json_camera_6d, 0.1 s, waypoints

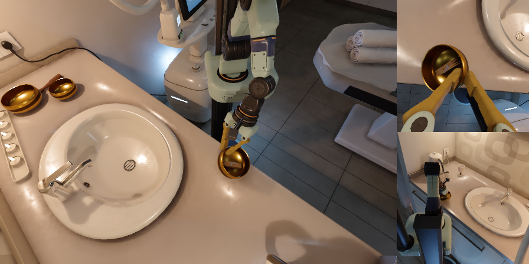R 92 52 596, -28 73 62, -68 -61 41, 6. Camera 1518, -5 -55 -84
{"arm": {"position": [0.092, 0.052, 0.596], "rotation": [-0.680, 0.306, -0.666, -0.676, -0.613, 0.408], "gripper": 0.006}}

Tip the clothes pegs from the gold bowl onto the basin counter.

{"arm": {"position": [0.092, 0.064, 0.615], "rotation": [-0.679, 0.303, -0.669, -0.679, -0.605, 0.415], "gripper": 0.000}}
